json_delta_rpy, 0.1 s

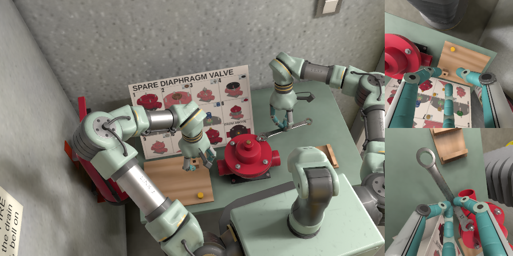R 491 -202 126, -31 4 -95, -50 84 20, 3, tips 0 -4 145, 16 10 147, -6 3 146. L 405 142 217, 0 0 -100, -63 77 0, 34, tips 0 25 147, 22 -12 146, -21 -12 147. Camera -220 238 1307, 57 -9 -82, -29 -95 -10

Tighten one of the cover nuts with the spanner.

{"right": {"position": {"x": -0.3, "y": 1.6, "z": -0.3}, "grip": 0.28}}
